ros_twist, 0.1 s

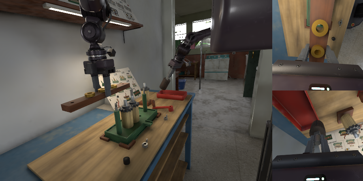R 417 -433 206, 52 -8 -85, 28 96 8, 16. L 480 196 249, 0 0 -100, -100 3 0, 43. Base. Camera 119 543 376, 51 -82 -26, -86 -50 -8

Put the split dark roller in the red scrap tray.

right_twist: {linear: {x: 0.015, y: -0.174, z: -0.042}, angular: {x: -0.21, y: -0.18, z: 0.61}}
right_gripper: {position: 0.000}
left_twist: {linear: {x: 0.000, y: 0.000, z: 0.000}, angular: {x: 0.00, y: 0.00, z: 0.00}}
left_gripper: {position: 0.033}
cmd_vel: {linear: {x: 0.000, y: 0.000}, angular: {z: 0.00}}
